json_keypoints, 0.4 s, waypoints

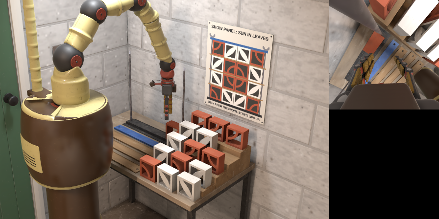R 616 13 206, 0 -1 -100, -73 -68 0, 69. Base. Camera -917 -1638 1255, 61 67 -41, 74 -67 1
{"arm": {"points": [615.9, 14.4, 325.9, 648.7, 43.6, 205.8, 584.0, -16.9, 206.1]}, "base": [0.0, 0.0, 0.000]}

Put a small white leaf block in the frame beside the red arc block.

{"arm": {"points": [599.4, -18.5, 343.2, 613.1, 22.6, 222.8, 586.8, -62.0, 223.5]}, "base": [0.2, -0.1, 0.000]}
